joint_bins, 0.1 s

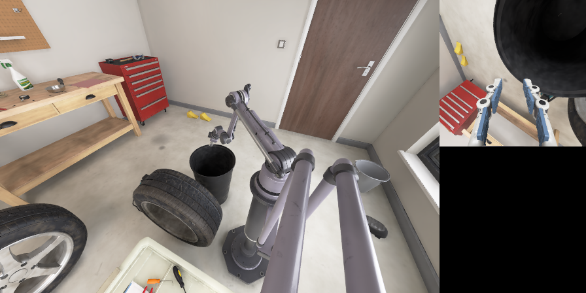R joints 39 71 161 0 55 -56, 488 -391 677, 45 -36 -82, -17 86 -48, 40. Camera 37 403 1396, 33 -69 -64, -90 -43 0

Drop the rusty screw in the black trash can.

128 127 127 128 128 128 96
